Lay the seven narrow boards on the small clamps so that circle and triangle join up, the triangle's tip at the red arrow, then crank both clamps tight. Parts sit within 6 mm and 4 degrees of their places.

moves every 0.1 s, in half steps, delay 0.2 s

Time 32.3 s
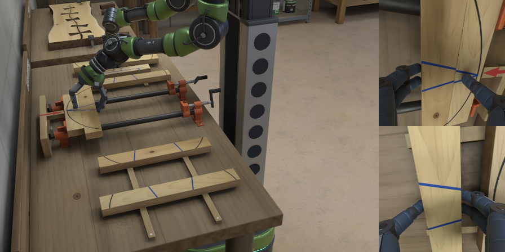C531 R411688707500600501529501404049t500467645i512533646m488533646e493605660 L405679580474596492408473472063t500540645i512460647m488460647e514604561

hold
hold
Lm500503500
hold
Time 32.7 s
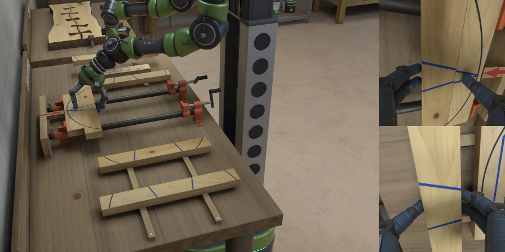C531 R411681707500600501530501404049t500467645i512533646m488533646e494604660 L405679580474596492408473472062t500540645i512461647m488461647e514604561

hold
R503484491500502500500 L501486498t500508501i500495500m500494500
R505470478498506499500 L501472498500498500500t500517501i500484500m500483500
R508450450494518500500 L505450491500496500500t500524500i500474499m500472499
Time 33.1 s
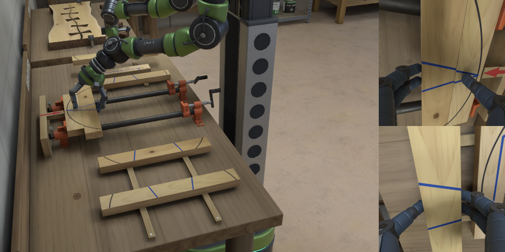C531 R411681707500600500529500404049t500467645i512533646m488533646e494604660 L405679580474596492408473472063t500541645i512461647m488461647e514604561

R511436422490530499500 L517438480501492498500t500521500i500476499
R517434396484540497500 L537440457501482496500t500515499i500483499m500484499
R518442380480544498500 L555452434504472495500i500492500
R521462372478548497500 L568470415504462495500
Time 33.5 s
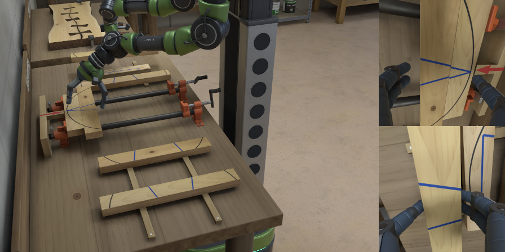C531 R411674699500600497520497402049t500467645i512533646m488533646e497604660 L406672578474596492409473469112t500565646i512436646m488435647e517605559

R522478368477548499500 L576484403504456495500
R520490368477550501500 L580494398502454492500
R520494368476550503500 L582498397502454492500m500501500
R522496368476550503500 L584500397504454493500
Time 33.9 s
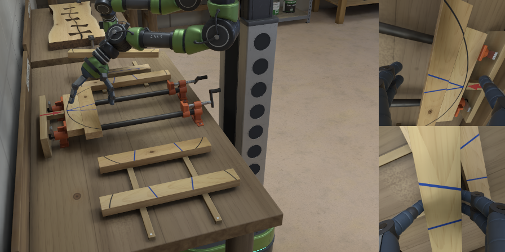C531 R414669680499599486495486401049t500467645i512533646m488533646e500604662 L416667565479597489416476451122t500569645i512430647m488430646e526605556

R522498368475550505500 L584500397504452493500
R524498369477550505500 L582498397504452493500
R524498369479550506500 L582498397504452493500
R522498368486550504500 L583498395504452495500
